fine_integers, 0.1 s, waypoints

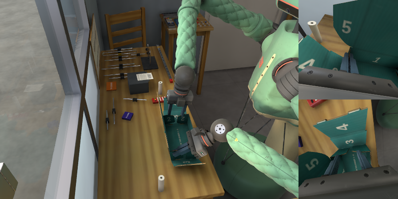R 578 334 858, 12 3 -99, -96 -25 -12, 53. L 559 544 832, 80 20 -56, 24 -97 0, 2. Camera 549 1139 1601, 15 -76 -64, -98 -17 -2
57789,33363,85771,-24075,18671,-1188,5273,55873,54433,83153,-26588,-3264,-14057,231

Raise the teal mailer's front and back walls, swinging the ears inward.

57962,33391,84836,-24502,19001,-414,5355,55710,54354,82786,-26434,-3290,-14302,0
